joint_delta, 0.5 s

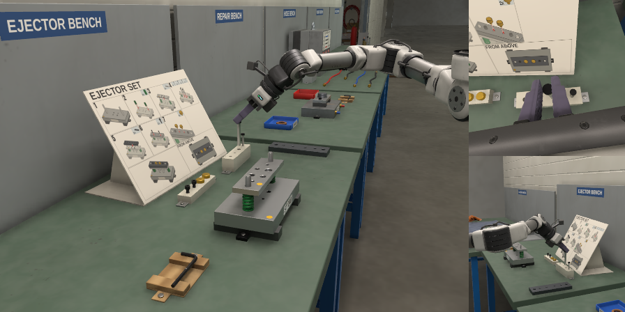R joints 48 99 -86 114 -117 61 57, 832 125 137, 67 23 -70, 33 -94 0, 14. Torso joints 611. Base. Camera 158 1130 435, 54 -78 -32, -83 -56 -2

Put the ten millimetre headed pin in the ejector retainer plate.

R431541551559537557556486 B500500500
